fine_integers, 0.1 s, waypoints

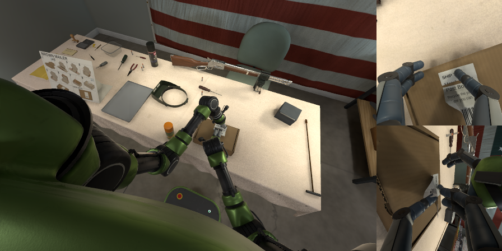R 516 29 866, 89 3 -46, 46 8 89, 8, tips 0 -14 144, 12 10 145, -12 11 145. L 608 56 839, 39 0 -92, -38 -91 -16, 59, tips 0 39 146, 12 -38 146, -12 -37 146. Base. Head 24 60. Camera 91 28 1627, 46 20 -87, 41 -91 0
51594,2856,86625,14713,16215,9297,756,0,-1393,14408,1151,1010,14520,-1151,1136,14527,60816,5584,83905,-29381,6241,-5933,5906,0,3858,14551,1151,-3776,14642,-1152,-3740,14623,0,0,0,4199,10477

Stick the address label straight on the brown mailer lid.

51742,2783,86201,15402,16299,9267,2717,0,-2593,14508,1152,1766,14682,-1152,1835,14532,60725,5759,82998,-29139,6200,-5833,6220,0,4145,14650,1151,-3732,14643,-1152,-3707,14627,28,50,1,4174,10477
